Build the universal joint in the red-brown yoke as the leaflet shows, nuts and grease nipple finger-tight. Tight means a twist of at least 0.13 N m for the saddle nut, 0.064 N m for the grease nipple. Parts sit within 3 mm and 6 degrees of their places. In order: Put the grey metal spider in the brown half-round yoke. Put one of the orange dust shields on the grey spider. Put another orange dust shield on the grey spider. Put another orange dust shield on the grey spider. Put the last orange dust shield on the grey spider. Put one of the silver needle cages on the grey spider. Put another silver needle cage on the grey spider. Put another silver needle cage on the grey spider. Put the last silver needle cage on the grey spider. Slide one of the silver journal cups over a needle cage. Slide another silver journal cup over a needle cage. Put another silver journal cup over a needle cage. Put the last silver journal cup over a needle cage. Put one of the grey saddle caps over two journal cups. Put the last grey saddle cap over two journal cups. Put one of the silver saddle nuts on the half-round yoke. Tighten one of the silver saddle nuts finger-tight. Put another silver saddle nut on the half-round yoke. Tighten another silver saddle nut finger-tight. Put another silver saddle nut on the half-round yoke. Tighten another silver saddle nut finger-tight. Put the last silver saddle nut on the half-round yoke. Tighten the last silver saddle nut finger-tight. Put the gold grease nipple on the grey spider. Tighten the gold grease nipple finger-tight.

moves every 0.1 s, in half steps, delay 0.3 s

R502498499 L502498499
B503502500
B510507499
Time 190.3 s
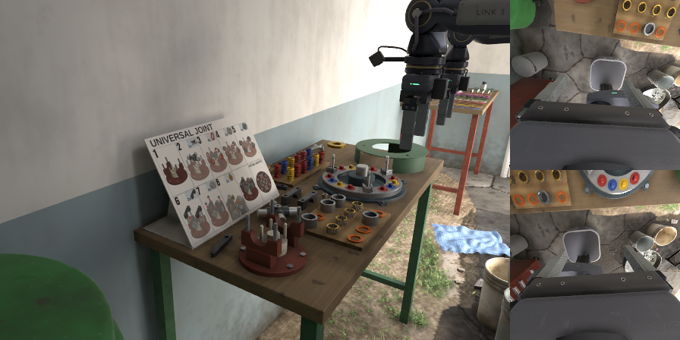C520 R636560527500600500554500584110e712495510 L580552441500600500554500584110e629494380

R499500498 B520514498
L495502498 B530521497
B540528496
B547532495
B552536494
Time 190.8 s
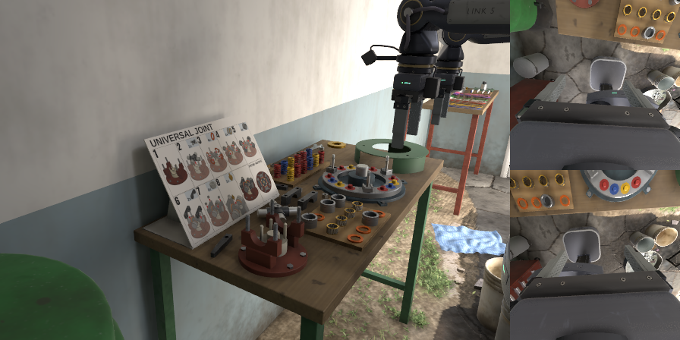C520 R631560527500600500555500584110e708495510 L575552442500600500555500584110e624494380

B555539494
B556539494
B555538494
B553537494
B548534495
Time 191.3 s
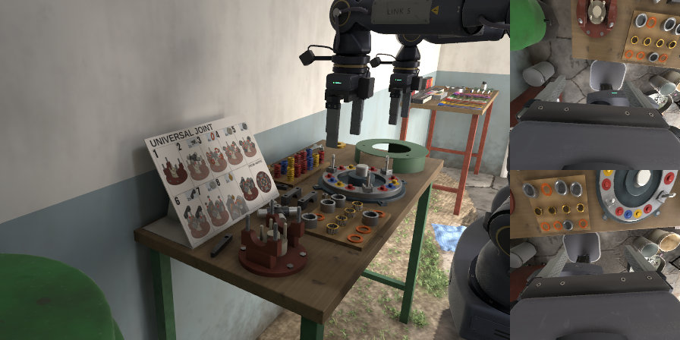C520 R601560527500600500556500583110e680495508 L543552443500600500556500583110e594494380

B541528496
B532522497
B522515498
B512509499
hold
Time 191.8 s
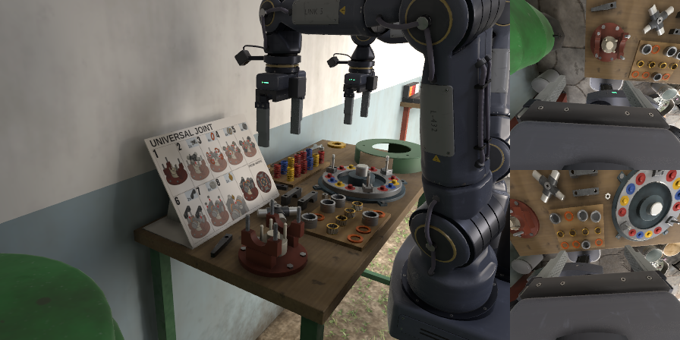C520 R572560527501600500558500582110e650495508 L513552444500600500558500582110e562494381

hold
hold
hold
hold
hold
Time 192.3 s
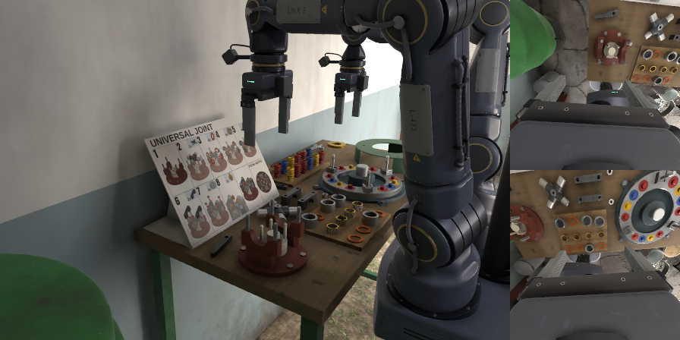C520 R568560527500600500558500581110e643494507 L509552445500600500558500581110e554494381

hold
R499500498500500500460 L501500497
R490510495500504500460 L495506487
R474524492500512500460 L486516473
R451546488500522500500 L471532449
R431566484500530500460 L458546430
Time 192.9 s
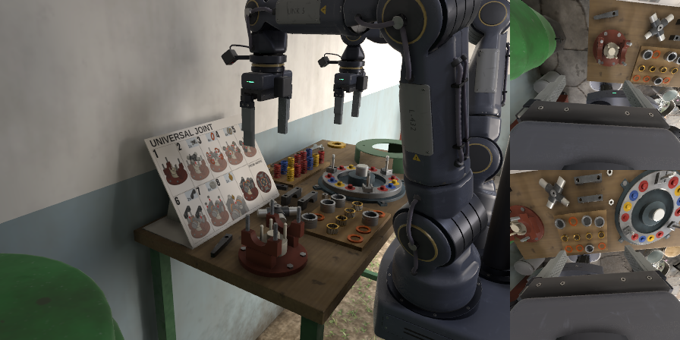C520 R567560528500600500558500581110e643495508 L508552445500600500558500581110e554494381

R419578480500534500460 L450554418
R415584477501536502462 L449556414500498500500
R415586477501538502500 L450556414
R419584480501536502500 L456550422
R417588481501538502500 L466538440
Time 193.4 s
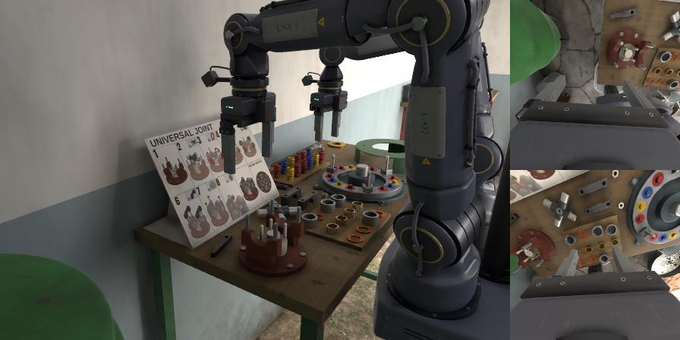C520 R551576524501600500575500566058e629497513 L498563429500600500558500582110e556494378

R419592480501538502500 L478524461
R426594484501536502500 L491510482
R433596485501536502500
R449586488501530502500
R465576491501524502500
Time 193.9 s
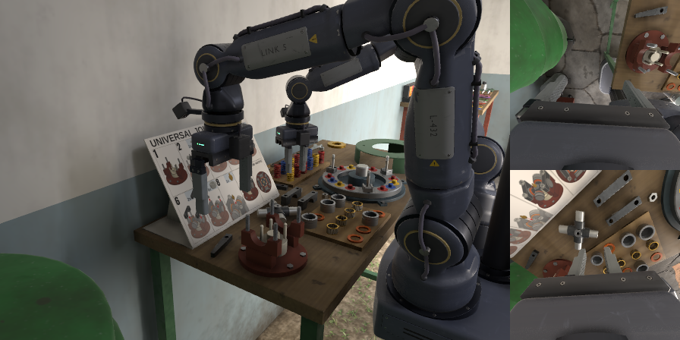C520 R530599519501600500593499537034e603505517 L489573414500600500557500582110e555494377

R482552496
R496528499501504502500
R501510502
R503502501
hold
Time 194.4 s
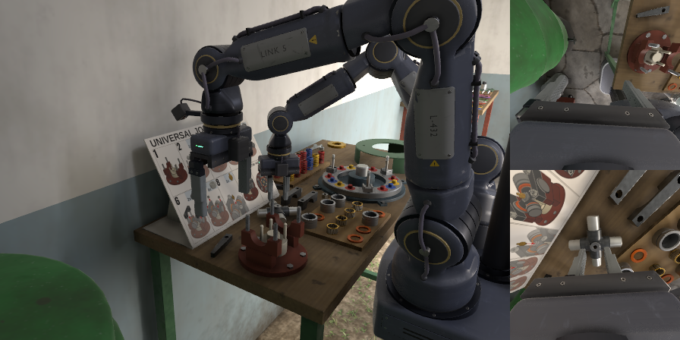C520 R519618517500600500598500518034e586516515 L489573414500600500557500582110e555494377

hold
hold
hold
R504496501 L504496501
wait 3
R502504499
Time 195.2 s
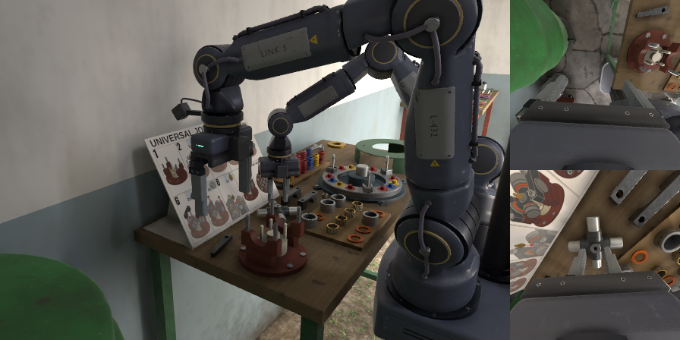C520 R520618517500600501598500518034e585517515 L489573414500600500557500582110e555494377

R502510499
R504518501
R504522501498500501500
R504520501
R502510499
R502504499
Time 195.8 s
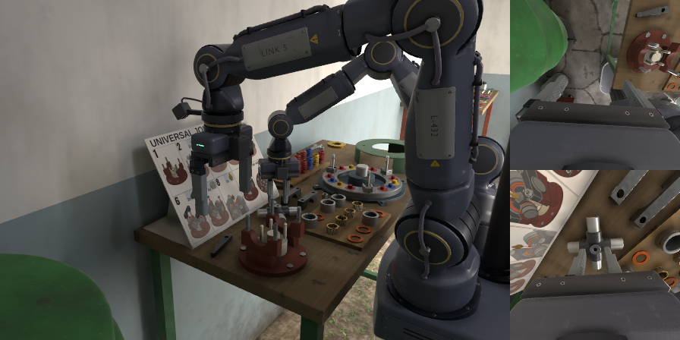C520 R520620517500600501598500518034e585517516 L489573414500600500557500582110e555494377

hold
hold
hold
R502498499500500500466
hold
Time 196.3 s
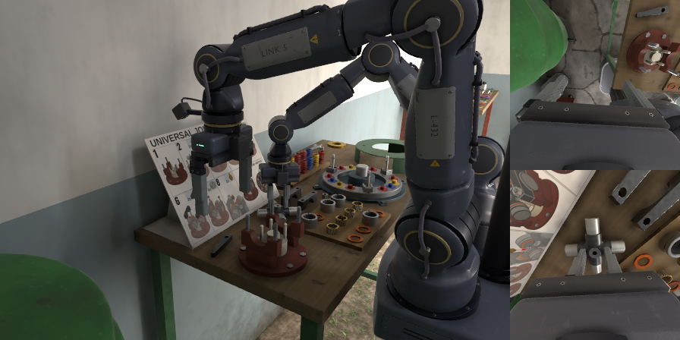C520 R520623517500600500598500518034e584519516 L489573414500600500557500582110e555494377

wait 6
R503494501
R503486501
R504468499
R501444497500498500500 L504498499
R500420487500490500500e527474497
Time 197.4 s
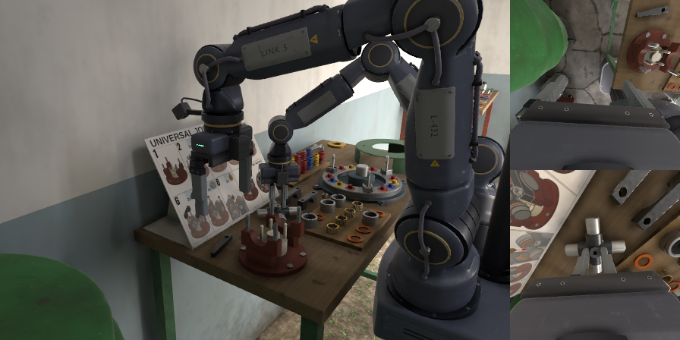C520 R520623517500600500598500518022e584519516 L489573414500600500557500582110e555494377

R497398473500480500500
R495388451501470502500
R494396428501464502500
R492408405501460502500
R489422391500460500500
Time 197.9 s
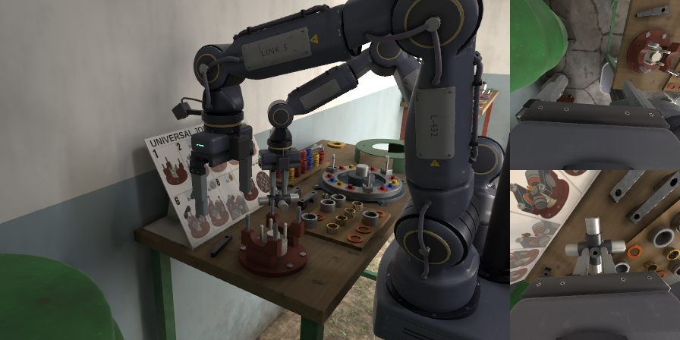C520 R520609515501600500597499525022e589513515 L489573414500600500557500582110e555494377

R490442383500460500500
R490460376500460500500
R490484374498458501500
R491514384498460501500
R493540409500464500500e458524472
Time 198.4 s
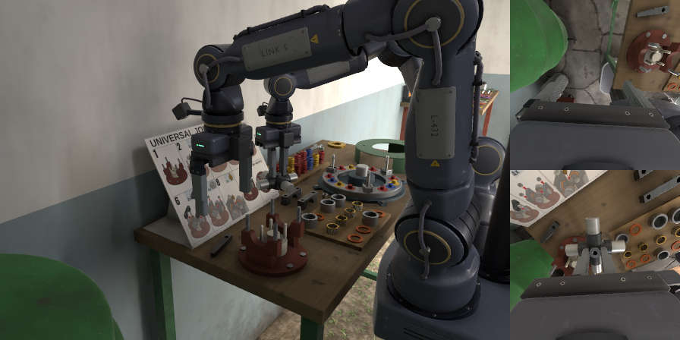C520 R517589491501600500583499556022e591507506 L489573414500600500557500582110e555494377

R498556439500472500500
R501554468500482500500
R502534489499492503500
R501512497
R503500501500500500500
